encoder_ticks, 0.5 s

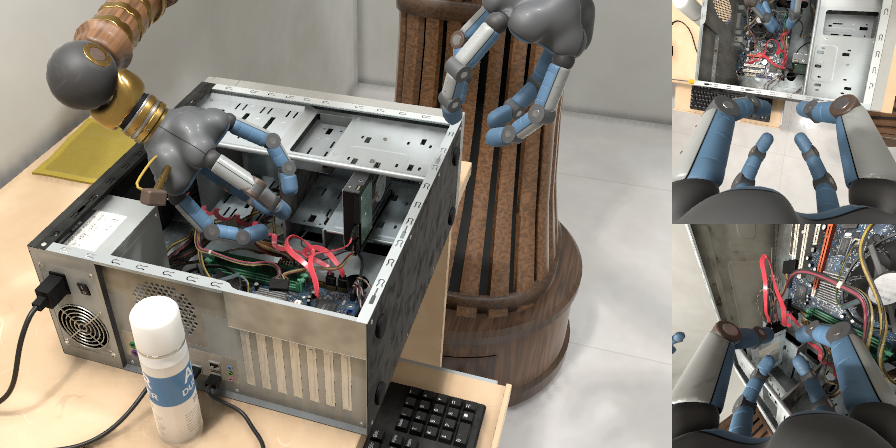R joints 30 48 -56 55 86 -90 136, 750 -118 124, -20 72 -66, -63 -61 -48, 46, tips 0 -33 179, 35 1 179, 0 33 179, -33 0 179. L joints -53 78 98 110 -53 -102 -5, 685 131 269, 19 -41 -89, -64 -74 21, 56, tips 0 38 179, 38 0 179, 0 -38 179, -38 0 179. Torso joints 447. Camera 1497 262 719, -74 -29 -60, -34 94 -3
2395,2589,1406,2676,3031,1024,3597,46,0,-33,179,35,1,179,0,33,179,-33,0,179,1448,2937,3161,3301,1440,891,1991,56,0,38,179,38,0,179,0,-38,179,-38,0,179,447

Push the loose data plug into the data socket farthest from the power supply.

2366,2567,1439,2619,3075,1036,3473,46,0,-33,179,35,1,179,0,33,179,-33,0,178,1448,2938,3161,3300,1440,891,1992,56,0,38,179,38,0,179,0,-37,179,-38,0,179,447
